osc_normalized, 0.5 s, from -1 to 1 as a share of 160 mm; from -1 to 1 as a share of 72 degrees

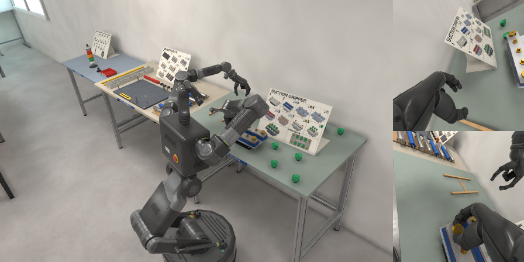R 393 118 950, -1 0 -100, 64 77 0, 19, tips 11 30 124, 25 60 125, 6 67 126, -10 43 56, -22 41 51. L 621 260 1042, 0 -1 -100, -70 71 -1, 47, tips 15 -16 124, 24 -77 125, 6 -77 125, -10 -41 66, -22 -40 59. Base. Camera -577 -1288 2066, 39 74 -55, 85 -52 -11

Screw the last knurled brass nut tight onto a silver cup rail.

[-0.003, -0.001, 0.061, 0.000, 0.000, 0.000, 0.30, 0.010, -0.069, 0.001, 0.001, 0.079, -0.001, 0.013, 0.064, -0.003, 0.003, -0.004, 0.024, -0.004, 0.006, 0.008, 0.000, 0.000, 0.000, 0.000, 0.000, 0.000, 0.03, 0.000, 0.000, 0.000, 0.000, 0.000, 0.000, 0.000, 0.000, 0.000, 0.000, 0.000, 0.000, 0.000, 0.000, 0.000, 0.000, 0.000, 0.000]
